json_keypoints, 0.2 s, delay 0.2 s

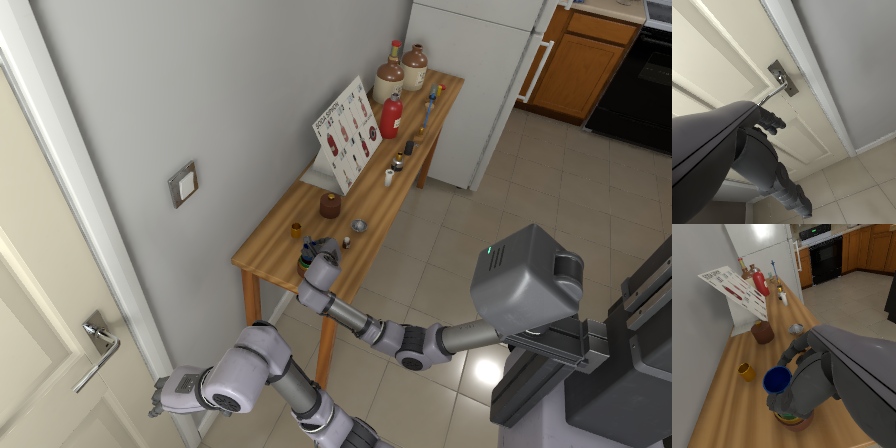R 608 -416 897, 68 -35 -64, -52 -85 -9, 24, tips 16 19 124, 23 71 126, 5 45 63, -12 43 56, -28 40 51. L 628 148 1062, 0 0 -100, -100 0 0, 96, tips 15 12 123, 26 -105 124, 5 -106 125, -16 -106 122, -40 -102 103. Base. Camera 352 398 1892, 16 -68 -72, -94 -32 9
{"right": {"points": [526.3, -374.6, 974.0, 619.5, -397.8, 898.8, 596.8, -434.8, 894.7], "thumb": [16.1, 19.3, 124.4], "index": [22.6, 71.0, 125.6], "middle": [5.0, 44.6, 62.6], "ring": [-11.8, 43.1, 55.9], "little": [-27.8, 40.4, 50.9]}, "left": {"points": [628.4, 147.9, 1181.6, 570.4, 147.9, 1061.6, 686.4, 147.9, 1061.6], "thumb": [15.0, 12.0, 123.1], "index": [25.9, -105.4, 124.4], "middle": [5.0, -106.2, 125.3], "ring": [-16.1, -106.4, 121.7], "little": [-39.7, -102.0, 103.2]}, "base": [0.0, 0.0, 0.000]}

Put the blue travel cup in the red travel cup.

{"right": {"points": [524.9, -373.4, 964.2, 614.1, -403.1, 888.3, 599.4, -427.0, 885.6], "thumb": [17.1, 31.3, 122.4], "index": [21.6, 60.1, 123.4], "middle": [5.0, 44.7, 62.6], "ring": [-11.7, 42.8, 55.9], "little": [-27.6, 40.5, 50.9]}, "left": {"points": [628.5, 148.0, 1181.5, 570.4, 148.0, 1061.5, 686.4, 148.0, 1061.5]}}
